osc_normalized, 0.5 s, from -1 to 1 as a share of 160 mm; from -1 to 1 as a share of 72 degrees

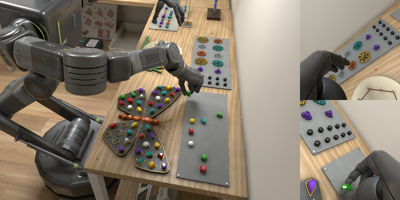R 581 -54 829, 0 0 -100, 89 45 0, 2, tips 15 35 125, 16 59 126, 7 44 67, -10 41 60, -21 41 54. L 448 232 961, 0 0 -100, -100 0 0, 96, tips 15 12 123, 21 -106 124, 4 -106 125, -13 -107 122, -28 -104 102. Base. Camera 583 -776 1467, -15 71 -69, 98 20 0

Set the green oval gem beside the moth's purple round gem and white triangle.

[-0.436, -0.523, 0.027, -0.001, -0.001, -0.364, 1.00, 0.000, 0.000, 0.000, 0.000, 0.000, 0.000, 0.000, 0.000, 0.000, 0.000, 0.000, 0.000, 0.000, 0.000, 0.000, -0.001, -0.003, 0.001, 0.000, 0.000, 0.000, -1.00, 0.000, 0.000, 0.000, 0.000, 0.000, 0.000, 0.000, 0.000, 0.000, 0.000, 0.000, 0.000, 0.000, 0.000, 0.000, 0.000, 0.000, 0.000]
